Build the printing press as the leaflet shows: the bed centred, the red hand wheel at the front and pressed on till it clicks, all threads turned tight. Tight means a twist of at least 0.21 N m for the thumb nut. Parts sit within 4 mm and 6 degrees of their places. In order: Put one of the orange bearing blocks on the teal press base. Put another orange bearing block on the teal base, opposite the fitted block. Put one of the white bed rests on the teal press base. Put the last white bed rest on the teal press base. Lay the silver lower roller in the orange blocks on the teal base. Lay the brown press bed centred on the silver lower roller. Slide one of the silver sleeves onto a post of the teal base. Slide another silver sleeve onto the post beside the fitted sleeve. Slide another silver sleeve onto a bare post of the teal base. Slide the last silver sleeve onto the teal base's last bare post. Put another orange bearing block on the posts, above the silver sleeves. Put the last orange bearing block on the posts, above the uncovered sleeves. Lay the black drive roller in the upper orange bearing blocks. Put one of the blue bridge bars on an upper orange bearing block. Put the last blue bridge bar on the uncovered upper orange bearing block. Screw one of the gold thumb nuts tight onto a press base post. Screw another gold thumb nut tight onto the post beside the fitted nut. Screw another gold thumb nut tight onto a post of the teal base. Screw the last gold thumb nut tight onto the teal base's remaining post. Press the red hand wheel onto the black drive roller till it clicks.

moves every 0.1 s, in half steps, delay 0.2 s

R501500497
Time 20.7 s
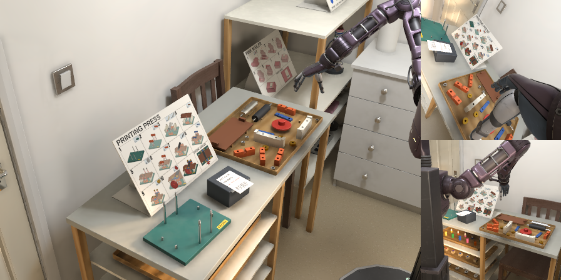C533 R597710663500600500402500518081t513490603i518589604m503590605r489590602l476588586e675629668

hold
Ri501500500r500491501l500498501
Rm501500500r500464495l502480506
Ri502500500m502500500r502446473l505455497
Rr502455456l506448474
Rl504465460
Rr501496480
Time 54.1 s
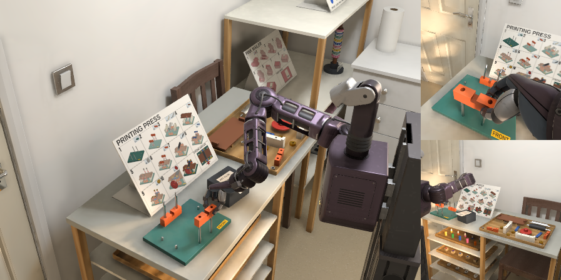C533 R503757544469588464422498563015t514524604i520552605m506552605r492536547l482535543e546693606

R501502497
R502504499501500502500
R502504499
hold
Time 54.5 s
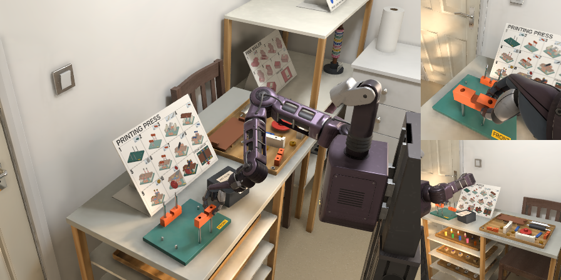C533 R502757544469588464421498561015t513524604i520552605m506552605r492536547l482535543e547693606

hold
hold
hold
R501512497
R501528497e494518494
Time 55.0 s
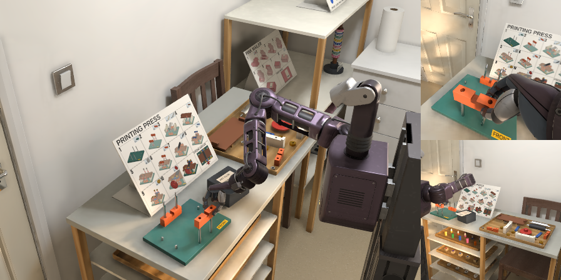C533 R502758544468588464421497562015t513524604i520552605m506552605r492536547l482535543e546694606

R501554497501500497500e490534492
R501570497e489548490
R502574496e490554492
R503564498e492546491
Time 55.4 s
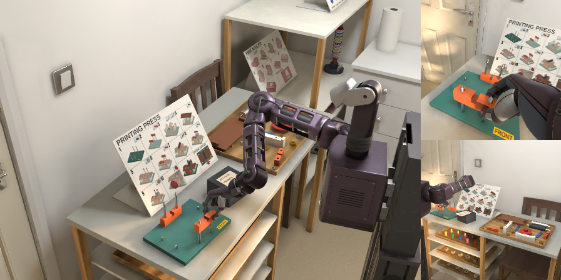C533 R502765544469588464421498562015t513524604i520552605m506552605r492536547l482535543e545697605

R502544499
R501528497500500500500t501514496i499492498m499495498
R501514497t500505499i499497499m500498499
Rt500499500i500501500m500501500
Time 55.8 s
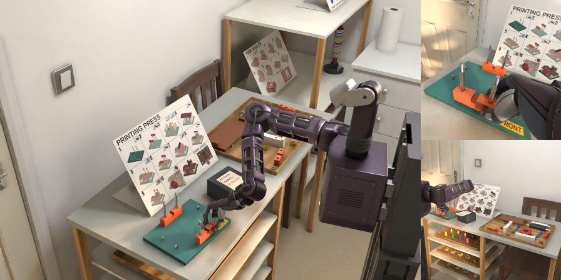C533 R502776544470588464421498562015t513524604i520552605m506552605r492536547l482535543e544706603

Rt500497500i500503500m500503500
Rt500495500i500505500m500505500
Rt500493500i500508500m500508500r500498502l500499503
Rt500496500i500506500m500506500r500497503
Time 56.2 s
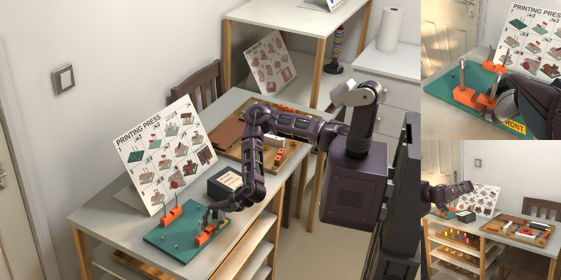C533 R502777544470588464421498562020t513522604i520554606m505554605r492536547l482535543e544707603

Rm500503500r500498505l501498505
R500490500l500499502
R501474502t500501500r500500503l501498503
R511452517502500499500
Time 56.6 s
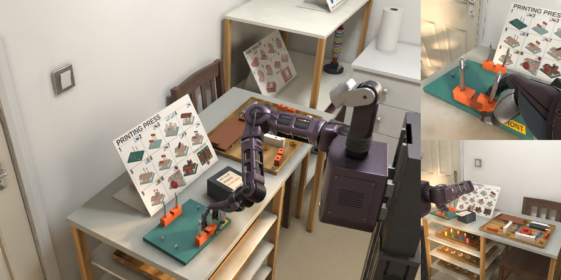C533 R502777544470588464421498562031t513517604i520561606m505561605r492534552l482533547e544707603

R525432541504498495500r500500502l501499502e532434544
R540430567507498493500e552426564
R552446588509496492500r500500502e571434576
R560468599511496491500l500500501e587454583
